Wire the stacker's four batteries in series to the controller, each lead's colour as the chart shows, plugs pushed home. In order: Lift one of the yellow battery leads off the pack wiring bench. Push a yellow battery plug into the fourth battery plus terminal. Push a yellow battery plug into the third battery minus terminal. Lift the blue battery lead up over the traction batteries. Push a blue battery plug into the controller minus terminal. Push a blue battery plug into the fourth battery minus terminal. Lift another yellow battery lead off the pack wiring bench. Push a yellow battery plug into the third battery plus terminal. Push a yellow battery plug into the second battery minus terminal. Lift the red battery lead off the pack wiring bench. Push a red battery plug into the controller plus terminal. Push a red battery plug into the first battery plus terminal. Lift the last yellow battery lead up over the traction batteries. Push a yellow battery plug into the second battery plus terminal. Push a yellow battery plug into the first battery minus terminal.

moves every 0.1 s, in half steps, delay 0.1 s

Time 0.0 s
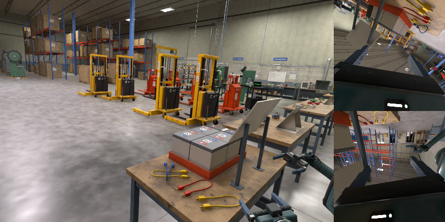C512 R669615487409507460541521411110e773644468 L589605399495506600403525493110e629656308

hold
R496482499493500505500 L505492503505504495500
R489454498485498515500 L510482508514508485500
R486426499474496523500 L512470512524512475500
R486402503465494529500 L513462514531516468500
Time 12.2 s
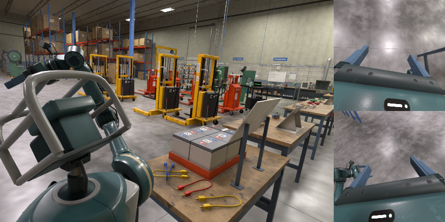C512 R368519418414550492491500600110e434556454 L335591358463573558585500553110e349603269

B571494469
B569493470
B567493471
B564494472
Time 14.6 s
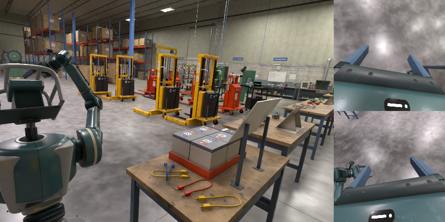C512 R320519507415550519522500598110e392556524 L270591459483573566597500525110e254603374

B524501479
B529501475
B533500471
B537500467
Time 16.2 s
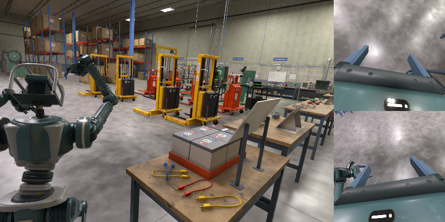C512 R331519591434550557565500576110e403556572 L264591572516573566597500477110e210603506

B574499434
B575499433
B576499433
B576499432
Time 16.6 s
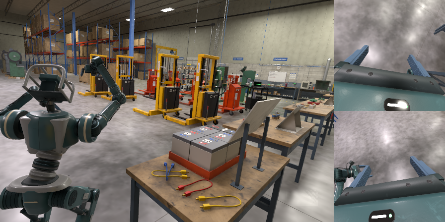C512 R349519625449550570581500559110e413556589 L280591622530573561590500456110e211603562

B576499432
B575499433
B575499434
B574499435
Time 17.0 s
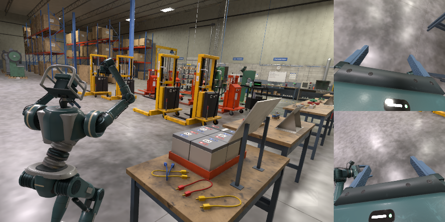C512 R368519649462550578590500544110e428556603 L300591658541573555580500440110e224603618

B573499436
B571499437
B569499438
B567499440
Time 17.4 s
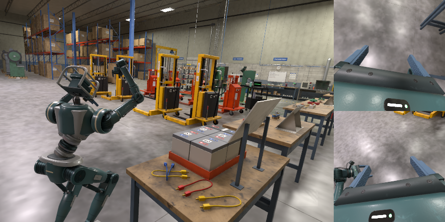C512 R398519673479550584597500524110e444556615 L333591697552573545566500425110e247603669

B564499443
B562500445
B559500448
B556500451
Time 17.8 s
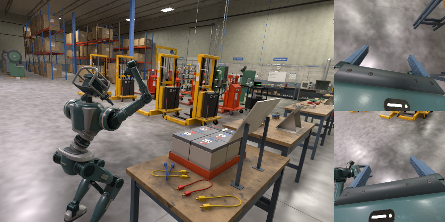C512 R424519687494550586600500507110e460556622 L364591721558573535552500414110e275603709

B552500454
B548501456
B545501460
B541501464
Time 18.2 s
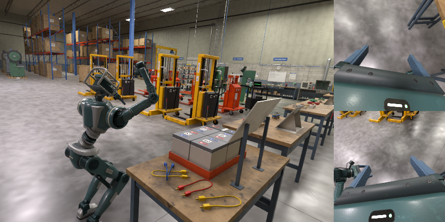C512 R447519695506550586600500493110e473556625 L392591737563573527540500408110e303603738

B536500468
B532500471
B527501476
B523501480
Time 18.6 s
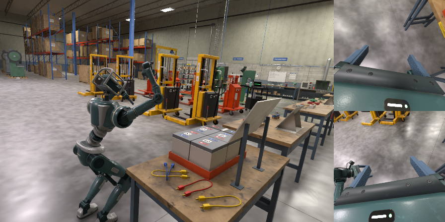C512 R463519698514550586599500484110e483556627 L412591745565573521531500405110e325603756

B518501484
B513500488
B508500492
hold
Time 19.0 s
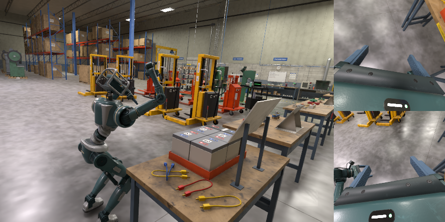C512 R470519700517550585598500480110e488556627 L421591749566573518527500404110e337603764

hold
hold
B502500498
B506499491
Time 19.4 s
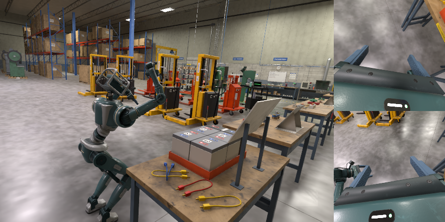C512 R470519699518550585598500479110e489556627 L422591749566573518526500404110e338603765

B513498482
B520496471
B526494461
B532493452
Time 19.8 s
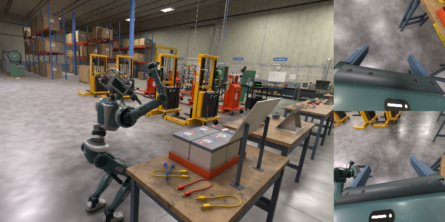C512 R479519697524550583596500473110e492556624 L434591749567573514520500402110e348603769

B537491444
B542490437
B546489431
B549488426
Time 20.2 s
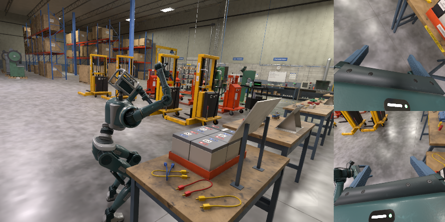C512 R503519686538550578590500457110e502556613 L468591745568573502503500400110e384603779

B551487422
B553486420
B554486419
B553486419
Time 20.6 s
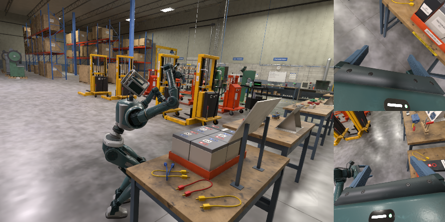C512 R531519665555550567578500437110e513556595 L511591731567573486479500402110e436603784

B552487421
B550488424
B548488428
B544489433
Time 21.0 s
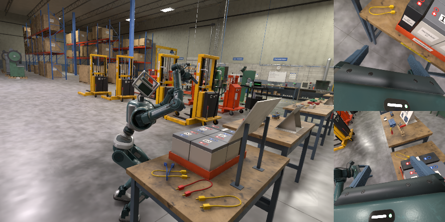C512 R554519639569550553561500421110e520556575 L549591708562573471457500410110e490603776

B539491440
B534492448
B529494457
B523495466
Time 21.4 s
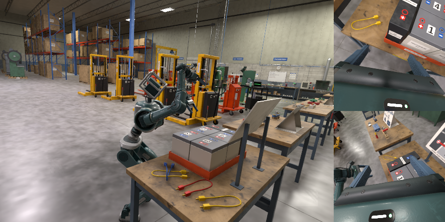C512 R566519616577550540546500411110e522556558 L573591685556573461442500418110e529603762

B516497476
B509498486
hold
hold
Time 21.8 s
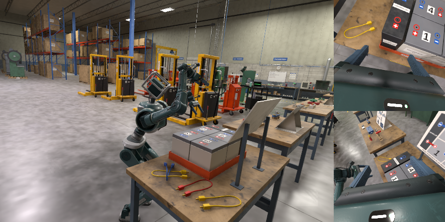C512 R570519607579550535541500409110e522556550 L581591675553573457437500422110e544603753

hold
hold
hold
R502516477500504500460 L500500500500500500460
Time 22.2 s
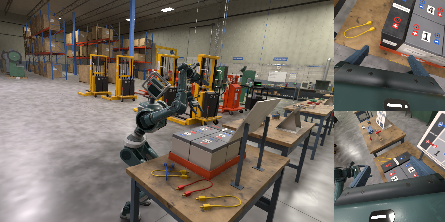C512 R570519608579550535541500409110e522556550 L581591676553573457437500422110e544603753

R505532450500508500460e477522451 L500500500500500500460
R508548423500512500460e465534433 L500500498500500500460
R508558411500514502460 L500500500500500500460
R511564406500514502460 L500500500500500500460
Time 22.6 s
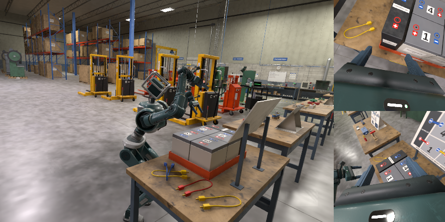C512 R571527596581550530534500406083e518561542 L581591676553573457437500422088e544603753

R513562406500514502460 L500500500500500500467
R512558404498512502466
R512558404498508502500
R514556404500506502500
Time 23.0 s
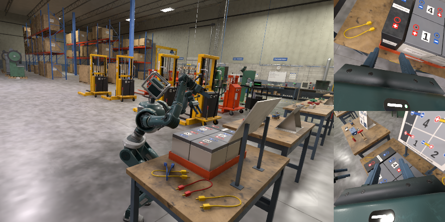C512 R573538578583551522526500403052e511574529 L581591676553573457437500422056e544603753

R516556403500506502500
R518554403498506502500
R518554403
R518554403500502502500
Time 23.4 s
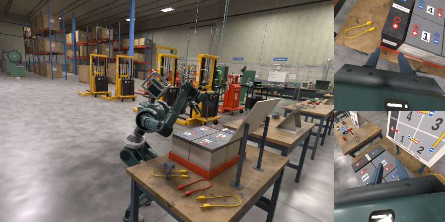C512 R577551557583552519522500402036e501585521 L581591676553573457437500422050e544603753

R516552403500502502500
R518552403498502502500
R518552403498502502500
R519554405
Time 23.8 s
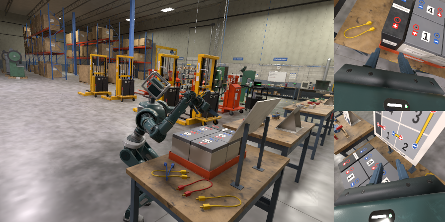C512 R581563534583554518521500402036e492592516 L581591676553573457437500422050e544603753

R519554405500504502500
R519556405498504502500
R519558407498504502500
R519564409499506504500
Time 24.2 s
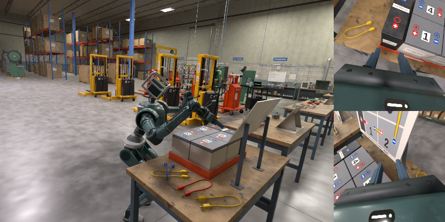C512 R585575514582555516520500402036e487596515 L581591676553573457437500422050e544603753

R520568413499510504500
R521574419499512504500
R520580423498514502500
R519586429499518504500
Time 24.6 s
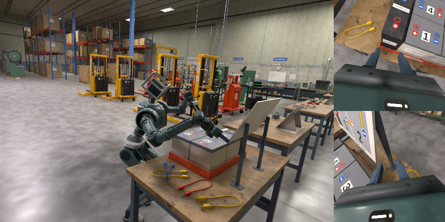C512 R590590495581557511513500401036e488599515 L581591676553573457437500422050e544603753

R519592437501522504500
R519598450501526506500e494520501
R517604460499530506500
R514606475499534506500
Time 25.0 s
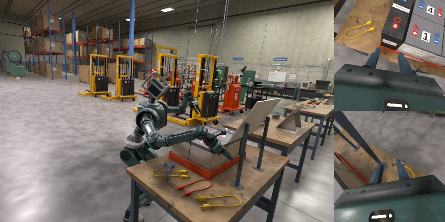C512 R594608484580560500499501400036e488604516 L581591676553573457437500422050e544603753

R514610487501536506500
R513610492501538506500
R511606494501536506500
R509590494501532506500
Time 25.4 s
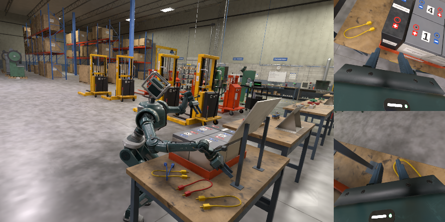C512 R597634480573564477470500405036e487611517 L581591676553573457437500422050e544603753

R507570497501524504500
R504538497500514502500
hold
hold
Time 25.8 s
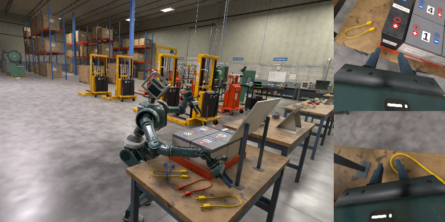C512 R598646479568566467456500410036e490616519 L581591676553573457437500422050e544603753

R500500500
R502502500
R511516496500504500500
R521530490500506500500
R526540487500508500500
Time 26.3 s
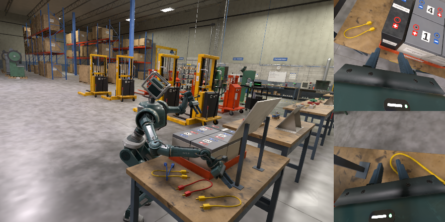C512 R599647478567566466455500411036e491616520 L581591676553573457437500422050e544603753

R524538487500508500500
R517538493
R511536494
R504530497
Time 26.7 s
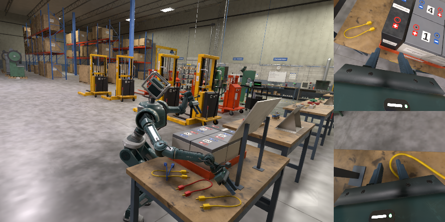C512 R604656476565566463451500413036e498619524 L581591676553573457437500422050e544603753

R502522500
R500512500
hold
hold
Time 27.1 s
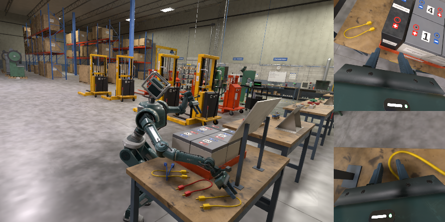C512 R605661476566566463451500413036e500621525 L581591676553573457437500422050e544603753

hold
R500502500500500500464
R500504500
hold
hold
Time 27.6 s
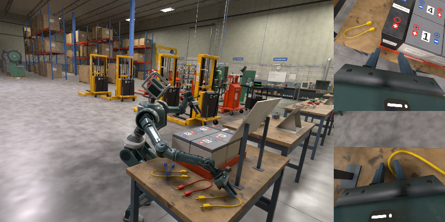C512 R605661476566566463451500413022e500621525 L581591676553573457437500422050e544603753

hold
hold
hold
hold
R498494498
